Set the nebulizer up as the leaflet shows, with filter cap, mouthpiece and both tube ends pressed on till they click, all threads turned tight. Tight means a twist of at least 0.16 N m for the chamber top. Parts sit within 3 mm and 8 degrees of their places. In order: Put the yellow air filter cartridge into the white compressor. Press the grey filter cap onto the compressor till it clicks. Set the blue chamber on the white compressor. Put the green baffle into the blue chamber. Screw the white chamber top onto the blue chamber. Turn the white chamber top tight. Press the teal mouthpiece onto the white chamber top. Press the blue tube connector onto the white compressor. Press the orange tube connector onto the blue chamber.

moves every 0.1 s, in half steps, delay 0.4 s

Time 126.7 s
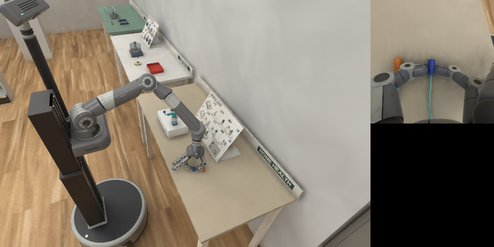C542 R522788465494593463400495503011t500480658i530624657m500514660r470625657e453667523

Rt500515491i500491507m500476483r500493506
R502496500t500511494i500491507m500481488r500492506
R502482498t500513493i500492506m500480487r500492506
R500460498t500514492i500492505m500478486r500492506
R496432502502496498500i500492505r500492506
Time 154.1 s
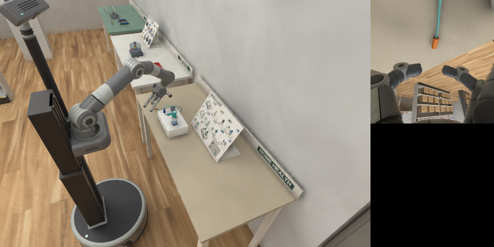C542 R446772620456590509466492406038t500468658i530625657m500529660r470623659e431657545

hold
hold
R500508500502500502500t500505500m500497500r500502498
R500518500502498504500t500508500m500495500
R502526498500498504500t500507500m500495500
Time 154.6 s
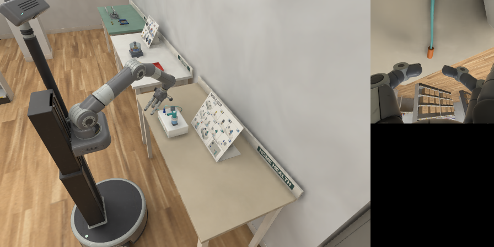C542 R447777617456590508466492406038t500468658i530625657m500529660r470623659e433658544

R500532498500498504500t500504500m500495500
R498534498502498504500t500502500m500495500
R500530500m500495500
R500522500t500502500m500495500
R498514500t500503500m500495500
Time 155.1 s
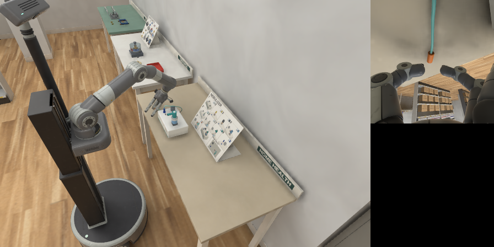C542 R447782617454588509467492406028t500474658i530625657m500525660r470622660e434661545

R500506500t500504500m500495500
Rt500504500m500495500
Rt500504500m500495500
Rt500504500m500495500
Rt500504500m500495500
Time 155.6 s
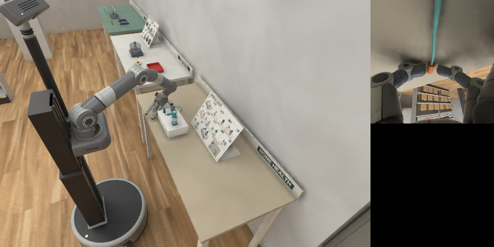C542 R447788617453588509468492406018t500477658i530625657m500518660r470622660e436667546

Rt500504500m500495500
Rt500502498i500499501m500495497r500502498
Ri500498502r500501499
Rt500504498i500497503m500494497r500499500
Ri500497503
